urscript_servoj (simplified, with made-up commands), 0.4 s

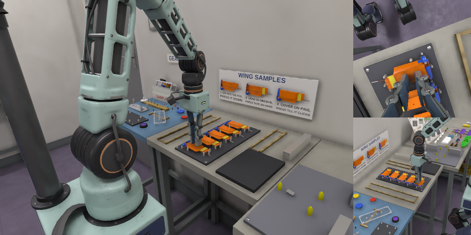R joints -3 11 11 124 -3 44 -158, 393 88 36, 0 0 -100, 10 100 0, 15. Torso joints 208. Base. Camera -116 -423 423, 59 71 -38, 75 -66 -7
servoj([-0.0581, 0.1981, 0.1976, 2.1698, -0.0605, 0.7767, -2.7492])
rq_move(228)
set_torso([0.208])
set_base([0.000, 0.000, 0.0000])

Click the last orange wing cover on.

servoj([-0.0301, 0.1699, 0.1946, 2.0363, -0.0436, 0.9425, -2.7965])
rq_move(100)
set_base([0.000, 0.000, 0.0002])
